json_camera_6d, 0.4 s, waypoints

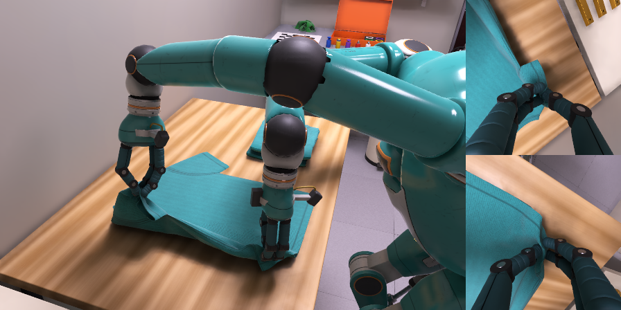R 69 183 744, -8 92 38, 18 38 -91, 0, tips 0 -9 145, 12 7 147, -12 8 146. L -183 63 764, -12 96 27, -80 7 -60, 0, tips 0 6 146, 12 -5 148, -12 -6 147. Base. Camera 572, 2 -86 -50
{"right": {"position": [0.069, 0.183, 0.744], "rotation": [0.980, 0.005, 0.197, 0.180, 0.384, -0.906], "gripper": 0.000, "thumb": [0.000, -0.009, 0.145], "index": [0.012, 0.007, 0.147], "middle": [-0.012, 0.008, 0.146]}, "left": {"position": [-0.183, 0.063, 0.764], "rotation": [0.594, 0.283, -0.753, -0.795, 0.069, -0.602], "gripper": 0.000, "thumb": [0.000, 0.006, 0.146], "index": [0.012, -0.005, 0.148], "middle": [-0.012, -0.006, 0.147]}, "base": [0.000, 0.000, 0.000]}

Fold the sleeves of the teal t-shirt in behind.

{"right": {"position": [0.074, 0.173, 0.753], "rotation": [0.987, 0.149, -0.055, -0.097, 0.289, -0.952], "gripper": 0.000, "thumb": [0.000, 0.006, 0.138], "index": [0.012, -0.004, 0.142], "middle": [-0.012, -0.005, 0.141]}, "left": {"position": [-0.175, 0.055, 0.781], "rotation": [0.597, 0.255, -0.761, -0.791, 0.033, -0.610], "gripper": 0.000, "thumb": [0.000, -0.025, 0.126], "index": [0.012, 0.019, 0.134], "middle": [-0.012, 0.019, 0.134]}, "base": [0.000, 0.000, 0.000]}
